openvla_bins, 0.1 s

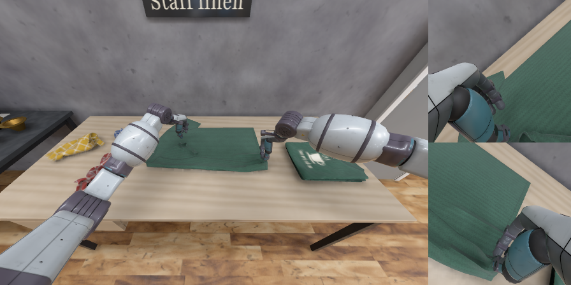R 274 77 765, -1 90 43, -1 -43 90, 0, tips 23 52 151, 29 70 153, 6 61 153. L -194 -59 885, 2 69 73, -26 71 -66, 30, tips 21 -33 154, 30 -83 155, 6 -83 154. Base. Head 0 43. Camera 1451, 0 -73 -68

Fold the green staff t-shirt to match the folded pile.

129 127 134 122 128 128 0 128 128 128 128 128 128 128 128 128 128 128 128 128 128 128 65 128 128 128 128 128 128 128 128 128 128 128 128 128 128
